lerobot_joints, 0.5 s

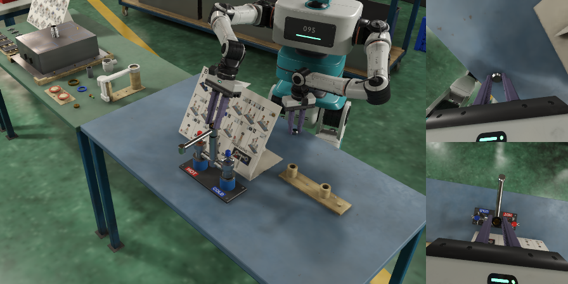R joints 108 13 -108 52 -85 79 -121, 682 -164 255, 33 -12 -93, -36 -93 0, 28. L joints 76 17 -104 121 -110 81 -35, 274 25 16, 0 0 -100, 62 -78 0, 29. Torso joints 376. Base. Camera 1857 405 1168, -72 -35 -61, -43 90 0
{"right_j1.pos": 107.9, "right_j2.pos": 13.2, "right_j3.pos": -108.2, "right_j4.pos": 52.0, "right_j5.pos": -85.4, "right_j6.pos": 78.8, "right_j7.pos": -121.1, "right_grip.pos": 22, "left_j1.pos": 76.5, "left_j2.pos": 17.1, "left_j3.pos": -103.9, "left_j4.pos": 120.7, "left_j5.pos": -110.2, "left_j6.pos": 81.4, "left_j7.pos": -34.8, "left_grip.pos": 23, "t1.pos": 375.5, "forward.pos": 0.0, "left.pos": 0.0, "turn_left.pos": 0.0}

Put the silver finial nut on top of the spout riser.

{"right_j1.pos": 107.6, "right_j2.pos": 13.2, "right_j3.pos": -108.4, "right_j4.pos": 51.8, "right_j5.pos": -85.5, "right_j6.pos": 78.7, "right_j7.pos": -121.2, "right_grip.pos": 14, "left_j1.pos": 76.6, "left_j2.pos": 17.3, "left_j3.pos": -103.8, "left_j4.pos": 120.5, "left_j5.pos": -110.1, "left_j6.pos": 81.4, "left_j7.pos": -35.2, "left_grip.pos": 14, "t1.pos": 375.3, "forward.pos": 0.0, "left.pos": 0.0, "turn_left.pos": 0.0}
